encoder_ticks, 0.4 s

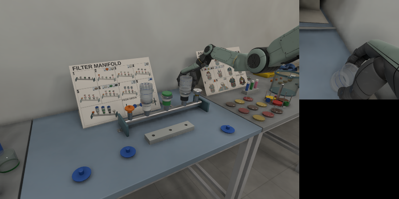R joints 38 45 48 27 -66 -48, 717 -371 59, 0 0 -100, 100 9 0, 53, tips 19 19 149, 30 91 150, 8 91 150, -13 49 79. Torso joints 662. Camera 293 628 473, 53 -73 -43, -81 -58 0
2479,2555,2589,2352,1299,1500,53,19,19,149,30,91,150,8,91,150,-13,49,79,662

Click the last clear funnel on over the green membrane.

2474,2548,2638,2342,1264,1526,36,21,46,144,30,76,147,8,78,147,-13,49,74,662
